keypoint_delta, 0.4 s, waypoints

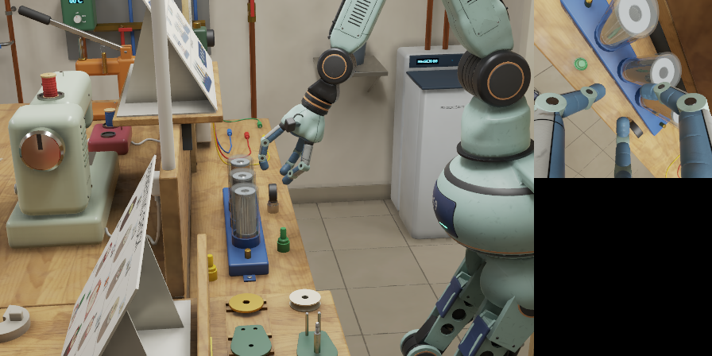R 16 619 1588, -48 88 -6, -50 -21 84, 47, tips 0 -32 147, 27 16 146, -27 16 146. Base. Camera 747, -1 37 93, 100 2 0

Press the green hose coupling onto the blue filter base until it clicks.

R568610402425469545471446564t500500500i500500500m500500500 B500500500
